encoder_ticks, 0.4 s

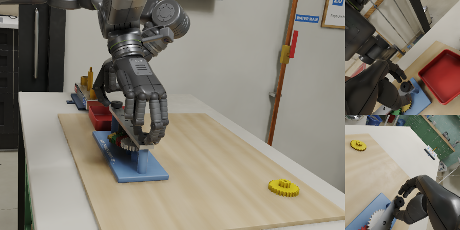R joints 111 16 -115 102 90 -102 158, 439 -120 101, 0 0 -100, 23 -97 0, 35, tips 15 22 125, 23 72 126, 6 72 126, -10 40 66, -21 39 59. L joints 97 16 -103 69 124 -109 -136, 442 104 101, 0 -1 -100, 98 -18 0, 36, tips 15 -21 124, 24 -72 125, 6 -72 125, -10 -40 66, -21 -39 59. Torso joints 295. Base. Camera 194 -827 355, 37 89 -28, 93 -36 10
3309,2229,737,3213,3070,893,3844,35,15,22,125,23,72,126,6,72,126,-10,40,66,-21,39,59,3157,2232,881,2838,3458,811,502,36,15,-21,124,24,-72,125,6,-72,125,-10,-40,66,-21,-39,59,295,0,0,2048

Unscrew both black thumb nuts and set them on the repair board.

3307,2229,737,3212,3070,893,3844,25,15,28,125,23,66,126,6,66,126,-10,40,66,-21,39,60,3157,2231,880,2838,3457,812,504,30,15,-25,124,24,-68,125,7,-68,125,-10,-40,66,-21,-39,59,295,0,0,2048
